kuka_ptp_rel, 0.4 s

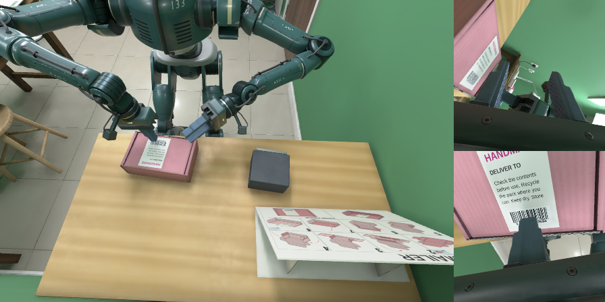R joints 108 25 -110 102 106 -62 79, 440 -22 97, 3 23 -97, -12 -97 -23, 0. L joints 56 68 -69 127 46 -14 131, 472 112 162, 62 -75 -23, 30 -4 95, 50. Torso joints 264. Base. Camera 793 225 670, -48 -1 -88, -3 100 1

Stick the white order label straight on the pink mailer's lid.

R: PTP_REL {A1 8.30, A2 6.53, A3 4.08, A4 2.15, A5 8.63, A6 -8.20, A7 -3.75}
R: GRIP(40.0)
L: PTP_REL {A1 0.10, A2 -0.03, A3 -0.15, A4 -0.14, A5 0.15, A6 0.10, A7 -0.12}
